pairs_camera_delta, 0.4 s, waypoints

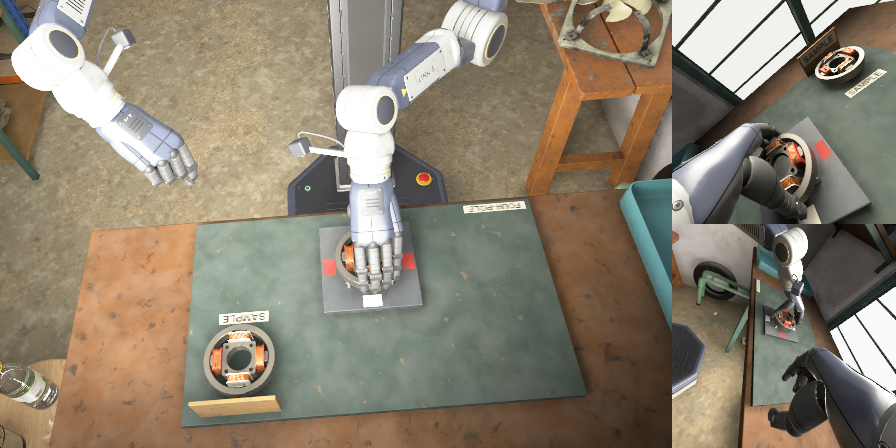R -257 -82 870, 5 52 85, 90 35 -27, 27, tips 15 18 124, 14 76 125, 6 44 74, -10 40 66, -22 40 59. L 46 44 892, 5 54 84, -7 -84 54, 96, tips 14 4 125, 21 -113 119, 4 -114 121, -13 -111 120, -29 -105 102. Camera 1644, -4 -52 -85

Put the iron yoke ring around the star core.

R: position x=+0 y=+0 z=+0 grip=-1 thumb thumb_x=+0 thumb_y=+0 thumb_z=+0 index index_x=+0 index_y=+0 index_z=+0 middle middle_x=+0 middle_y=+0 middle_z=+0 ring ring_x=+0 ring_y=+0 ring_z=+0 little little_x=+0 little_y=+0 little_z=+0 | L: position x=+1 y=+1 z=+2 rotation rx=+0.1 ry=+0.0 rz=-0.1 thumb thumb_x=+1 thumb_y=+4 thumb_z=+0 index index_x=+0 index_y=-4 index_z=-3 middle middle_x=+0 middle_y=-5 middle_z=-3 ring ring_x=+0 ring_y=-4 ring_z=-3 little little_x=+0 little_y=-4 little_z=-3
